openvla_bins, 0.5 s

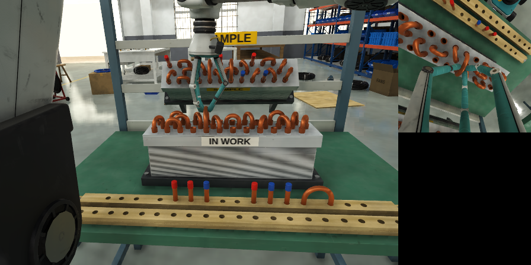R 13 -72 739, -1 93 35, -100 -4 7, 10, tips 0 -17 200, 7 5 199, -7 5 199. Base. Camera 405, -3 -93 -36

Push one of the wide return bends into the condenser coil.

128 128 129 128 128 128 15 128 124 129 129 130 128 127 130 128 128 128 128
